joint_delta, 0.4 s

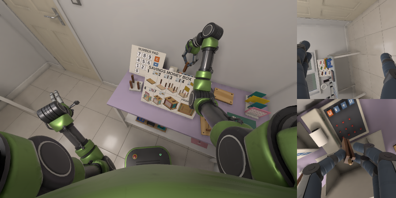R joints 14 41 85 33 -104 136, 678 -318 250, -5 -2 -100, -72 -70 5, 11, tips 0 -10 145, 12 21 147, -12 16 148. L joints 36 -7 135 0 -104 -1, 446 488 201, 73 53 -44, -36 -26 -90, 126, tips 0 75 145, 12 -74 147, -12 -74 147. Torso joints 578. Base. Head -4 61. Camera 99 -5 806, 49 -3 -87, -7 -100 0

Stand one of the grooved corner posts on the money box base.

R626476531442527595489t500505498i500500500m500492497 L499500500499500501500 B500500500
